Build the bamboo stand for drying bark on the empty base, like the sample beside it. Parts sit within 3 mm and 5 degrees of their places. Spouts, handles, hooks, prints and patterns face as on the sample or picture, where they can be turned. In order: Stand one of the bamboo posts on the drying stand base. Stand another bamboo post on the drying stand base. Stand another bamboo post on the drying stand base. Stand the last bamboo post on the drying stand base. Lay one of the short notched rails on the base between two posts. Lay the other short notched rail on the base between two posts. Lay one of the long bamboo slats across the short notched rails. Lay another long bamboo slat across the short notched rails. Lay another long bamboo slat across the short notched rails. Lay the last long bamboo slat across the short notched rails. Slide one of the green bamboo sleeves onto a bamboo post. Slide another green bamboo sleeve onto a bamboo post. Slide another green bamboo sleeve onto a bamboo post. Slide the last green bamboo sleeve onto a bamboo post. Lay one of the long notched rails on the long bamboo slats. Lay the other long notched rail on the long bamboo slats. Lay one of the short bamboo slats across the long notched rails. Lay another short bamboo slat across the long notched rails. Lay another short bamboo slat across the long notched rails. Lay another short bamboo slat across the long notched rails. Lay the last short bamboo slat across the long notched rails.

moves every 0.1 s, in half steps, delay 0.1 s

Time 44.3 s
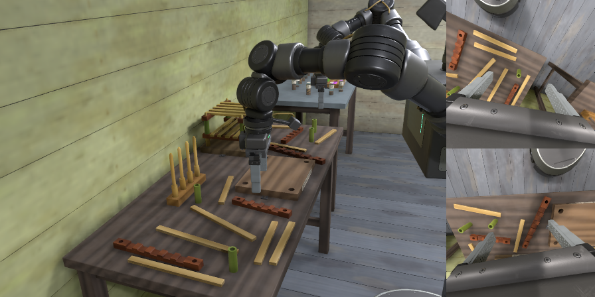C522 R599623674500600500478500403110e657529677 L514611471500600500478500402110e568535441

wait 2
R500502500e497496504 L500502500e498498496
Re494492506 Le495494496
Re493490508 Le494488494
Re491486509 Le493486492
Re490484510 Le493484490
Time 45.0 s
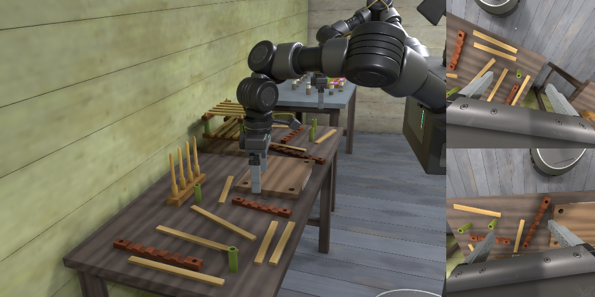C522 R598623674500600500478500403110e655526678 L514612471500600500478500402110e567533440

Re488482511 Le493484490
Re488482511 Le491482491
Re486480512 Le491482491
Re488482511 Le492482493
Re487482509 Le492482493
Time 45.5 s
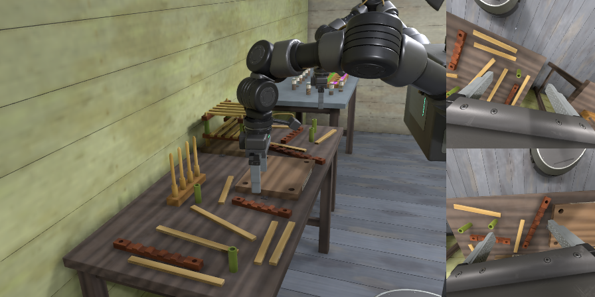C522 R599623674500600500478500403110e652521681 L514612471500600500478500403110e564528438

Re490484507 L502500499e493486495
R502498499e492486507 L500498500e495488496
Re496492505 Le496490497
R500498500
hold
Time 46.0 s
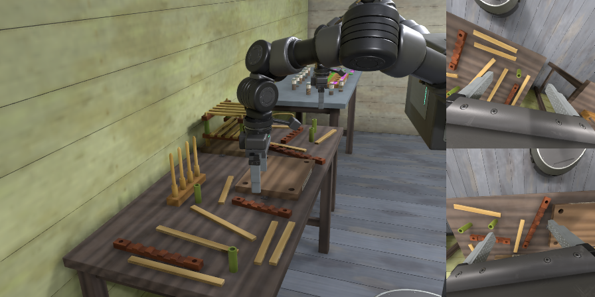C522 R599623674500600500478500403110e650518682 L514612471500600500478500402110e563525437

hold
hold
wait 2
R501498502
R503498505
R503496510499500503500
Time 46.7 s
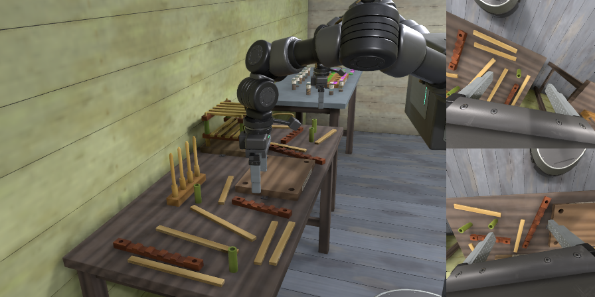C522 R599623674500600500478500403110e650518682 L514612471500600500478500402110e563525437

R505494513498500505500
R510492518498502505500
R511492521499502507500
R511492524498500508500
R511494524498500508500
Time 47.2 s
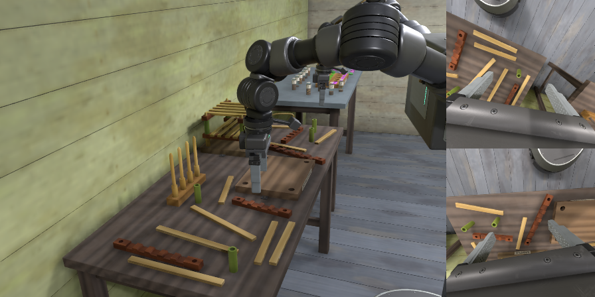C522 R601621679494600499477497403110e659521685 L514612471500600500478500402110e563525437

R513496525497500511500
R513496525495500512500
R515500524495498512500
R513504520495496512500
R509510513494494515500
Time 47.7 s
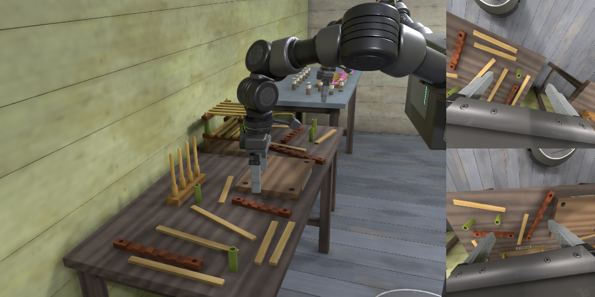C522 R605621685483598494479491403110e673528689 L514611471500600500478500402110e563525437

R505514509492494515500
R501518502491492516500e547560515
R493522492489488517500e541574516
R484526484489484517500e526584515
R473528476490482519500e516586512
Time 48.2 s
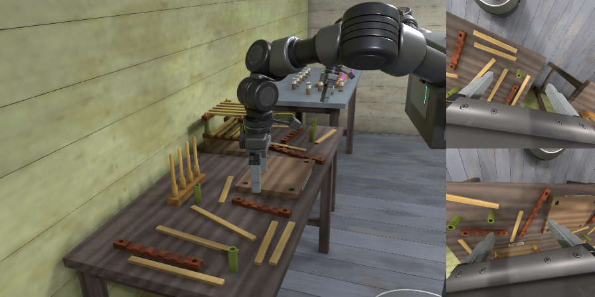C522 R604626685469594483491479403110e685546694 L514611471500600500478500402110e563525437

R463528466491478521500e505586509
R452524453491474521500e490588507
R442520443492472523500e476588506
R432516434493468524500e462586502
R423506426495464523500e443576499
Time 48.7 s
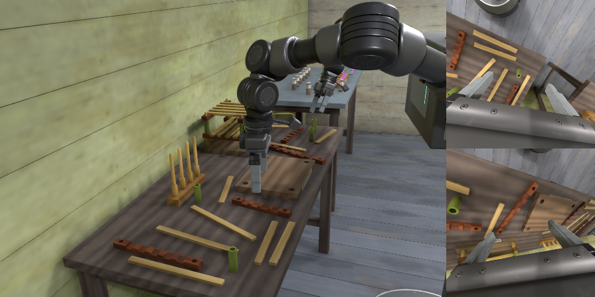C522 R590632672457584466521472406110e681570695 L514611471500600500478500402110e563525437

R423502417496462523500e430566497
R420496407496458523500e421554493
R423496396498456522500e407546489
R427494392499454519500e397536483
R435494385500452513500e390522478
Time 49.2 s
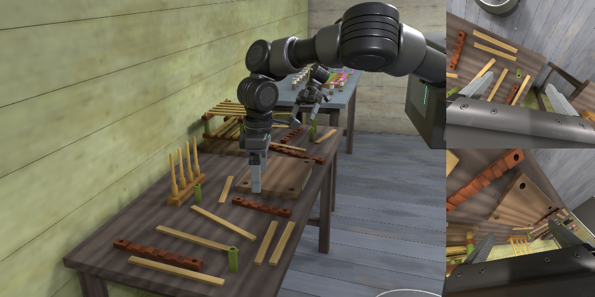C522 R569632646460574447560478423110e658584693 L514611471500600500478500402110e563525437

R445494386503452510500e385506474
R455494388507450508500e387492468
R463492395511450508500e387476464
R470490407515452506500e391462459
R477490419517454507500e396450456
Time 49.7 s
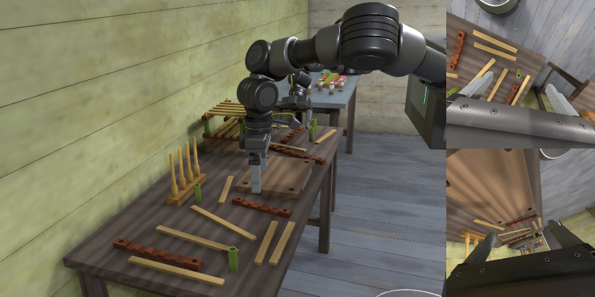C522 R558631618481577439589488457110e627581684 L514612471500600500478500402110e563525437

R479486432521456505500e405438451
R483484448523458505500e416430450
R484482463526462506500e425426450
R486480474528464505500e433424448
R485480485530468504500e443420445
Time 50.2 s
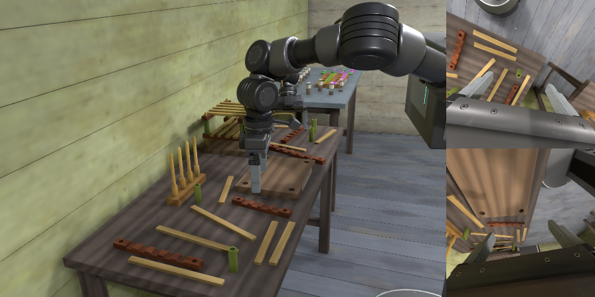C522 R553626604498588453600498492110e605562670 L514611471500600500478500402110e563525437

R485478497530472504500e454420445
R484472504528474505500e465420448
R485472510528478505500e473424451
R485472515527482504500e478432451
R485470519525484504500e484438454
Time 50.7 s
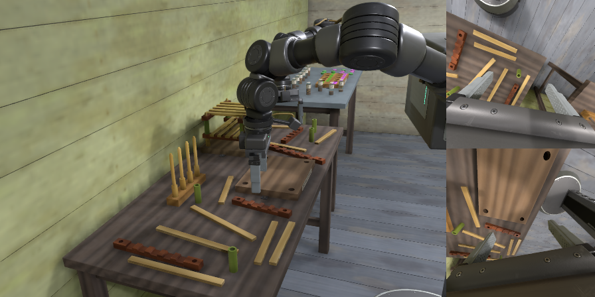C522 R548620606502597478599501515110e596542657 L514612471500600500478500402110e563525437

R488470520523486504500e490444460
R490472519520490503500e492452464
R489474517518492504500e496456468
R491478516515494503500
R493482513513496502500
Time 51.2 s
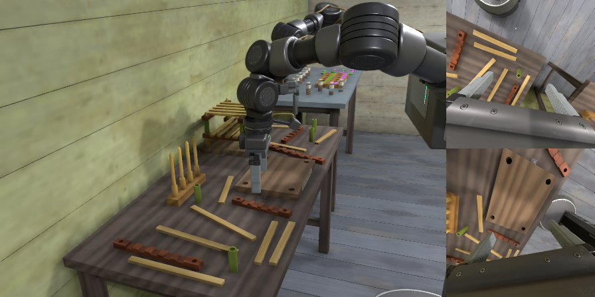C522 R545612611500600496597501524110e595530648 L514612471500600500478500402110e563525437

R496486509509496500500
R498492505504498500500
R499496503
hold
hold
B500500496
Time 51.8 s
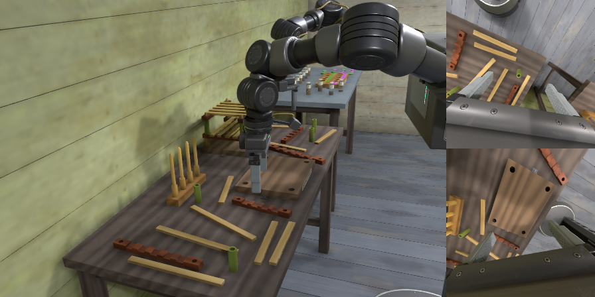C522 R545610612500600500597500526110e594528646 L514612471500600500478500402110e563525437

B500500483
B500500465
R501502506 L501498506 B500500450
R504502510 L501496509 B500500444
B500500447
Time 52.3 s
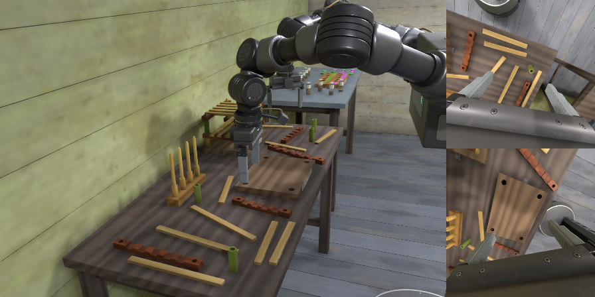C522 R556611629500600500599500513110e610528655 L507612493500600500465500406110e551525453

B500500462
B500500480
R497496490 B504500496
L498502491 B513500506
B524500510
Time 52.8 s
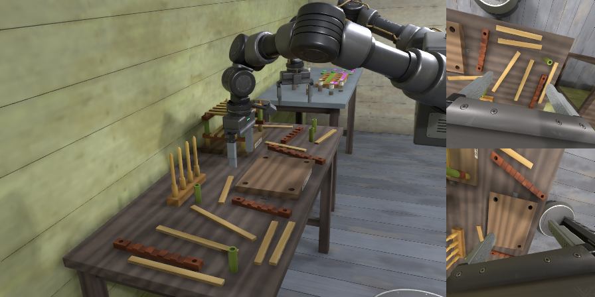C522 R562610637500600500600500506110e616528660 L503611505500600500459500409110e543525463

B536500512
L495504507 B546501515
B554501518
B559501519
R498500497 B562501520
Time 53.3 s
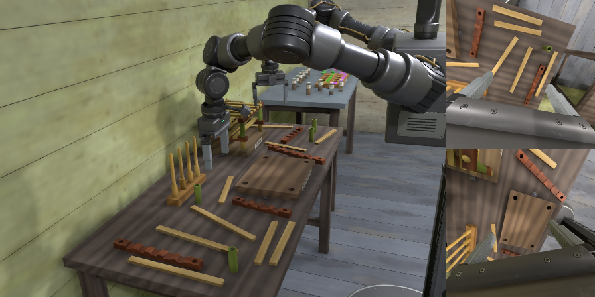C522 R532610641500600500599500511110e586528667 L481611506500600500464500407110e525525465

R499500498 L499500498 B564501522
B562501520
B559501519
B553501518
L504498499 B546501515
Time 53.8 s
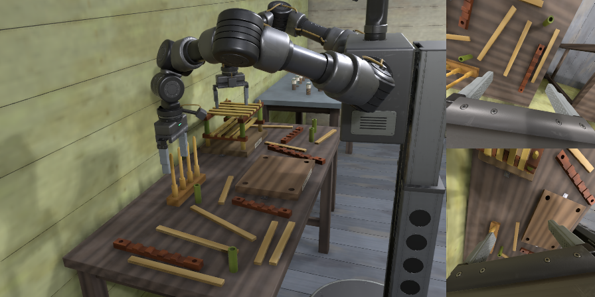C522 R494611643500600500598500519110e546528672 L453612504500600500471500404110e500525466

B536501511
B525500508
B514500503
hold
R507496500
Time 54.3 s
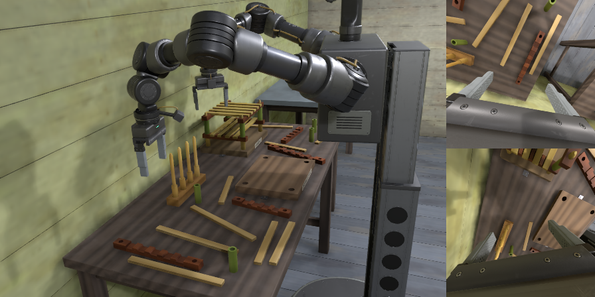C522 R480611643501600500598499521110e532528674 L443612503500600500473500404110e491525467

hold
hold
hold
hold
hold
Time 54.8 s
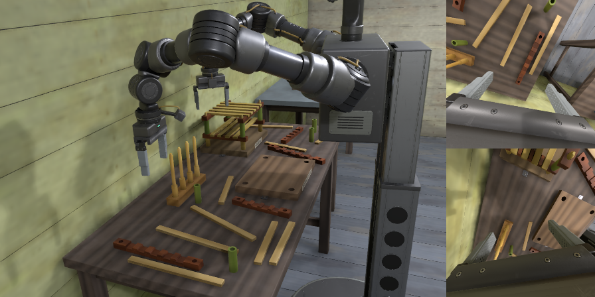C522 R481611643500600500598500521110e532528674 L444612503500600500473500404110e491525467

hold
hold
hold
R489510486e490498483
R479520469500498500460e480496463
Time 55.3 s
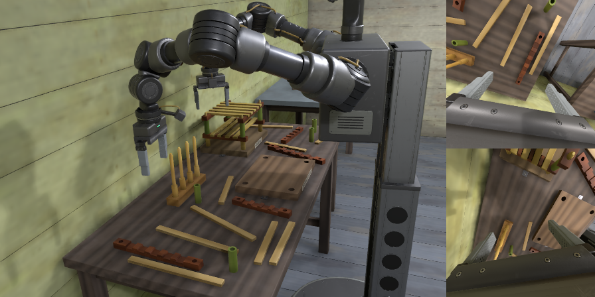C522 R480611642500600500598500521110e531528672 L444611503500600500473500404110e491525467

R468530451500496500460e469506449
R461536439500494500460
R457542433500494500460
R457544433501494502460
R459542436501494502468
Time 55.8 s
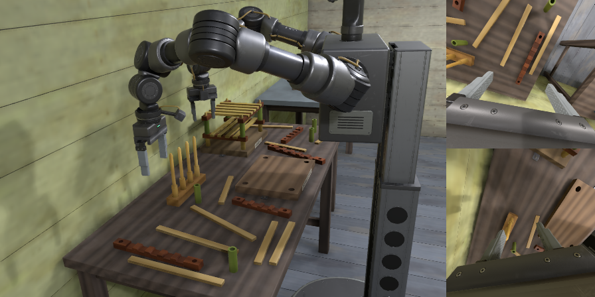C522 R470621626501600500597499526050e521533656 L444612503500600500473500404110e491525467

R461538439
R467532450498496501500
R476524463
R487512482501498502500
hold
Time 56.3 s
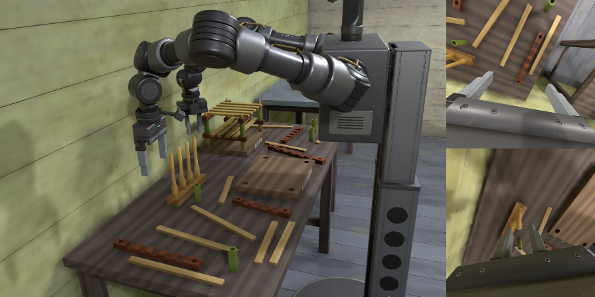C522 R462629614500600500596500529032e515541641 L444612503500600500473500404110e491525467

hold
hold
R498514501
R497532502
R497552502497498499500
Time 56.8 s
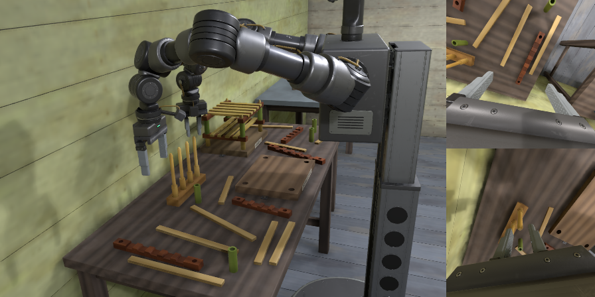C522 R462632614500600500596500529032e515543641 L444611503500600500473500404110e491525467

R499564503
R501566502500500500500
R500564500
R500550500
R502538499
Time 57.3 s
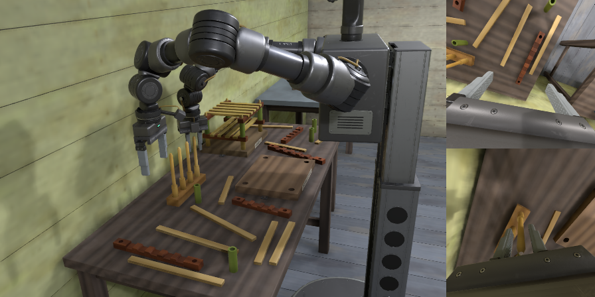C522 R462648615501600500595500530032e513555641 L444612503500600500473500404110e491525467

R500522500
R501512502
R501504502
hold
hold
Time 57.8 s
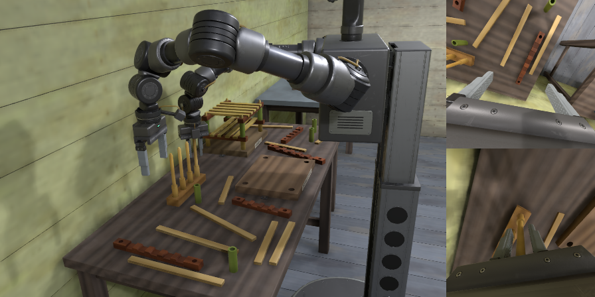C522 R462652615500600500595500530032e513557641 L444611503500600500473500404110e491525467

R500498500500500500467
hold
hold
R500500500
hold
hold
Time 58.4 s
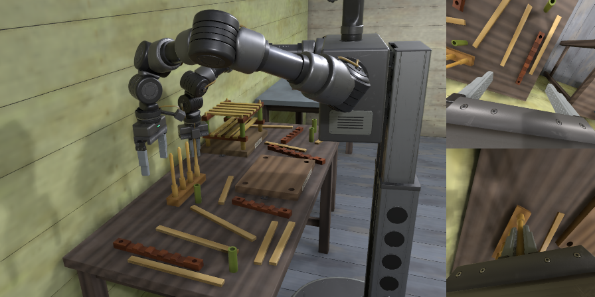C522 R462651615500600500595500530012e513557640 L444612503500600500473500404110e491525467

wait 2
R500480500 L500506523500510500500
R503458501 L501512548500520500460
R508440502e508448514 L500516570500528500460
R521436504 L501518586500534500460
R551446507 L502520592500536500460
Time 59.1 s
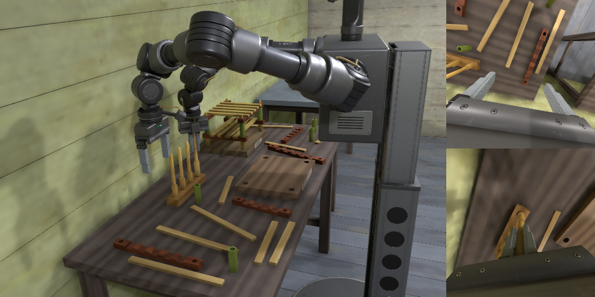C522 R463642615500600500595500530012e514548643 L444614514500600500458500409088e487526477

R579466511 L500520593500538500460
R597484514 L500522593500538500466e478522572
R602498518 L500522593501538502500e482522571
R603508524 L501522591501538502500e488514577
R604512528 L501522591500538500500
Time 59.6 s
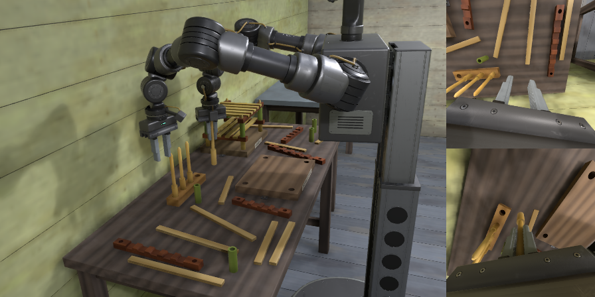C522 R485636618499600500595501530012e522542664 L444620539500600500429500429032e483530497

R600514533 L500522593500536500500
R596516543e535502561 L500522593500538500500
R592516552 L499520592501538502500
R588514557 L501520586501534502500e505530581
R584514561 L501518572500530500500
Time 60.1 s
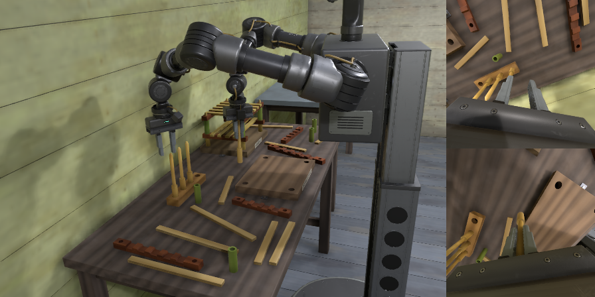C522 R511640629500600500595501530012e532543682 L444626564500600500409500458032e483536521

R579514565499500498500 L502512553500522500500
R575514569 L500506528501512502500
R569512568 L500502507
R557510556
R541506541e546504538
